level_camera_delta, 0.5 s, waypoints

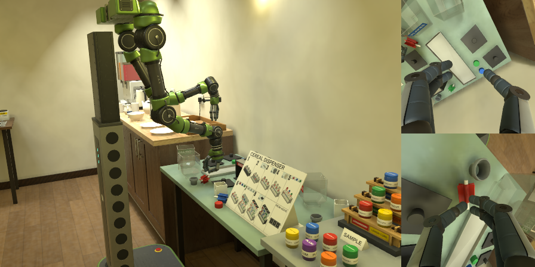R 20 672 2032, -40 87 28, -74 -49 46, 2, tips 0 -10 145, 12 10 146, -12 10 147. L 80 424 2365, 0 100 0, 30 0 95, 57, tips 0 38 146, 12 -37 147, -12 -37 147. Base. Camera 1494, -1 22 98, 100 4 0

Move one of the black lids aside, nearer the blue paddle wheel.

R571476468476495461527t500483501i500515500m500515500 L500500500500500500501t500500501i500500500m500500500 B500500500
